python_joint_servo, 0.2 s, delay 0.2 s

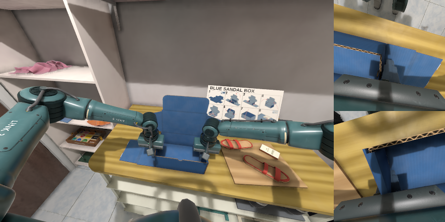R joints 87 28 -111 92 85 -67 66, 465 -115 22, 1 0 -100, 0 100 0, 9. L joints 93 33 -116 103 -93 66 -109, 434 133 46, 0 1 -100, -1 100 1, 0. Torso joints 396. Base. Head 9 35. Camera 116 13 540, 81 13 -58, 15 -99 0
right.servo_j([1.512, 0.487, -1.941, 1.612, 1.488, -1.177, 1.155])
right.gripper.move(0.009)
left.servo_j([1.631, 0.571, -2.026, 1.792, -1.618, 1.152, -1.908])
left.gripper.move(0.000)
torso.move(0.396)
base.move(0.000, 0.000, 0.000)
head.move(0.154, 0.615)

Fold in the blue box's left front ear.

right.servo_j([1.513, 0.487, -1.943, 1.614, 1.484, -1.176, 1.149])
right.gripper.move(0.000)
left.servo_j([1.609, 0.425, -2.021, 1.740, -1.616, 1.139, -1.809])
